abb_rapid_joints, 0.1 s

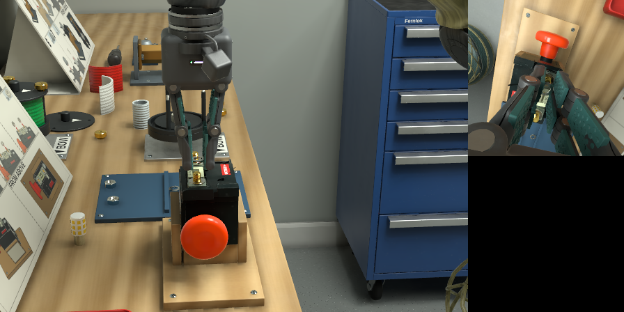R joints 143 1 29 85 -20 -63 -33, 791 11 169, 0 1 -100, 91 -42 0, 13. Torso joints 523. Camera 1191 810 525, -46 -81 -38, -87 49 0
MoveAbsJ [142.9,1.5,28.9,85.3,-20.0,-62.9,-33.0], vmax, fine, tool0;
g_MoveTo 12.9;
Set_torso [523.3];

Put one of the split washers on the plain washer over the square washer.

MoveAbsJ [142.9,1.5,28.8,85.4,-20.0,-62.8,-33.0], vmax, fine, tool0;
g_MoveTo 0.5;
